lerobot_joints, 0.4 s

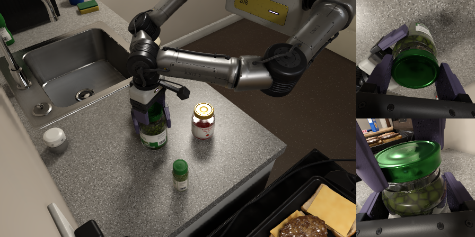R joints 49 25 -67 85 -37 4 -90, 629 16 82, 55 83 -1, 83 -55 0, 83. L joints 83 9 -77 64 79 -97 156, 630 17 142, 0 -1 -100, 98 22 0, 69. Torso joints 454. Base. Camera 985 486 740, -47 -48 -74, -69 72 -3
{"right_j1.pos": 49.3, "right_j2.pos": 25.4, "right_j3.pos": -66.5, "right_j4.pos": 85.1, "right_j5.pos": -36.8, "right_j6.pos": 4.3, "right_j7.pos": -89.5, "right_grip.pos": 89, "left_j1.pos": 82.9, "left_j2.pos": 8.6, "left_j3.pos": -77.5, "left_j4.pos": 63.6, "left_j5.pos": 78.6, "left_j6.pos": -96.6, "left_j7.pos": 156.4, "left_grip.pos": 74, "t1.pos": 454.0, "forward.pos": 0.0, "left.pos": 0.0, "turn_left.pos": 0.0}

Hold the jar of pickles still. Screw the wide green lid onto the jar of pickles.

{"right_j1.pos": 49.1, "right_j2.pos": 25.3, "right_j3.pos": -66.1, "right_j4.pos": 85.1, "right_j5.pos": -36.9, "right_j6.pos": 4.4, "right_j7.pos": -89.7, "right_grip.pos": 78, "left_j1.pos": 83.0, "left_j2.pos": 7.8, "left_j3.pos": -77.5, "left_j4.pos": 63.0, "left_j5.pos": 78.3, "left_j6.pos": -96.7, "left_j7.pos": 156.6, "left_grip.pos": 63, "t1.pos": 454.2, "forward.pos": 0.1, "left.pos": 0.2, "turn_left.pos": 0.0}
